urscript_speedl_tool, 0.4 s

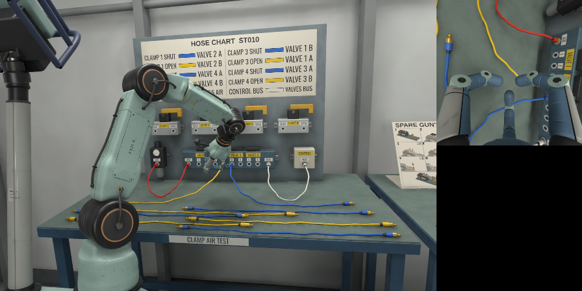R -47 325 1186, -37 79 48, 49 -28 83, 24, tips 0 -20 132, 17 10 133, -17 10 133. Base. Camera 463, -1 19 98, 100 4 0

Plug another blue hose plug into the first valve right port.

speedl(in_tool([-0.013, -0.114, -0.003, 0.37, 0.07, -0.61]), a=5)
rq_move(212)
set_thumb([0.000, 0.000, 0.000])
set_index([0.000, 0.000, 0.000])
set_middle([0.000, 0.000, 0.000])
set_base([0.000, 0.000, 0.000])
